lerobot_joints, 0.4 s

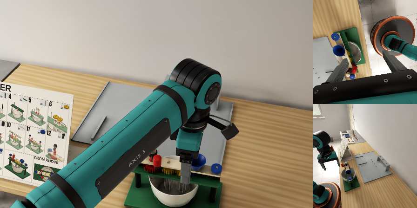R joints 24 -21 100 0 101 -120, 388 -147 1134, 0 0 -100, -99 -10 0, 90. Base. Camera -219 -282 1801, 74 26 -62, 33 -94 0
{"j1.pos": 24.1, "j2.pos": -21.2, "j3.pos": 100.4, "j4.pos": -0.2, "j5.pos": 100.6, "j6.pos": -120.0, "grip.pos": 82, "forward.pos": 0.0, "left.pos": 0.0, "turn_left.pos": 0.0}

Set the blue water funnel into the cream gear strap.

{"done": true}
